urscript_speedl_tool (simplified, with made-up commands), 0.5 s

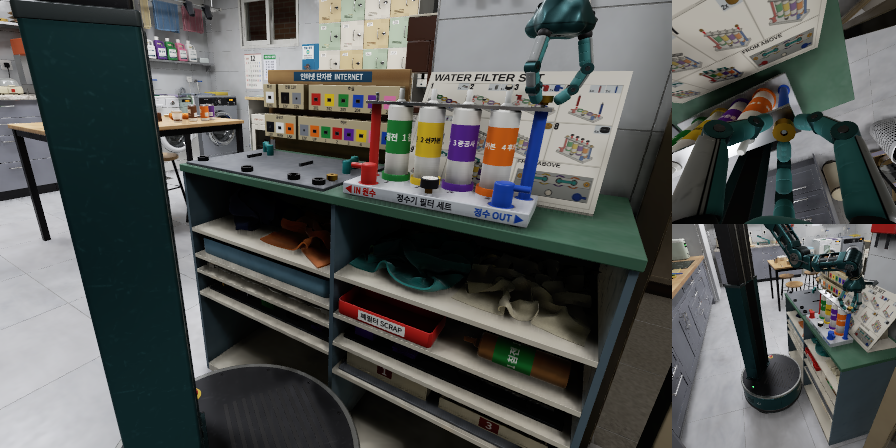R 366 5 681, 0 100 0, 5 0 -100, 31, tips 0 -24 152, 19 11 152, -21 12 152. Base. Camera 983, 1 35 94, 100 -2 0

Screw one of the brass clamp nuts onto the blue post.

speedl(in_tool([0.001, 0.000, 0.000, 0.00, 0.01, -0.23]), a=5)
rq_move(240)
set_thumb([0.000, 0.019, -0.005])
set_index([-0.021, -0.013, -0.011])
set_middle([0.022, -0.013, -0.010])
set_base([0.000, 0.000, 0.000])
